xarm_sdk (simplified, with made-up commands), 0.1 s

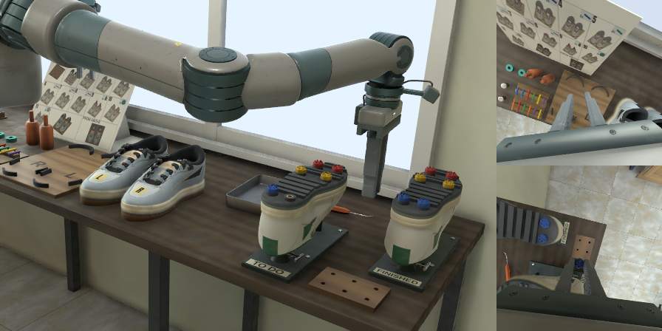R 524 -718 224, 0 -1 -100, -92 -38 0, 23. L 426 329 260, 0 0 -100, 75 -66 0, 28. Base. Camera -356 -1381 637, 61 72 -33, 77 -63 6
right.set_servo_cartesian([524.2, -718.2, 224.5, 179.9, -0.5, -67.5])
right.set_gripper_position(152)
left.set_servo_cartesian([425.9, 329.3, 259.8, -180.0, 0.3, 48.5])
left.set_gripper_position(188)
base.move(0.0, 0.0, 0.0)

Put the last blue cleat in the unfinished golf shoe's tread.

right.set_servo_cartesian([498.9, -667.8, 249.2, 180.1, 0.2, -40.0])
right.set_gripper_position(0)
left.set_servo_cartesian([426.2, 329.6, 259.7, -180.0, 0.3, 48.5])
base.move(0.0, -0.1, 0.0)
